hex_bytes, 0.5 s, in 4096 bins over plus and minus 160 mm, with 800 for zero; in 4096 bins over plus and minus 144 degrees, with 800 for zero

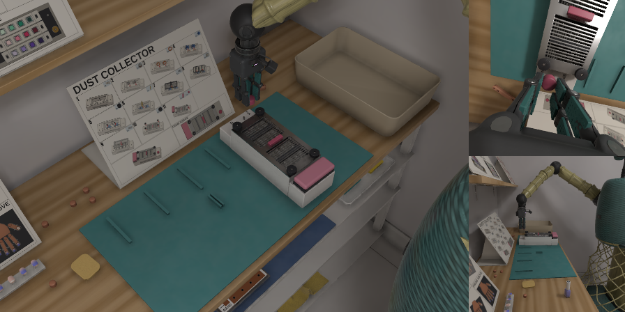R 32 977 1065, 1 100 -1, -77 0 -64, 24. Base. Camera 1124, 0 76 65, 100 0 0

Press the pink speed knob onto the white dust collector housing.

778854A4D7FD8007EBFFF800800800
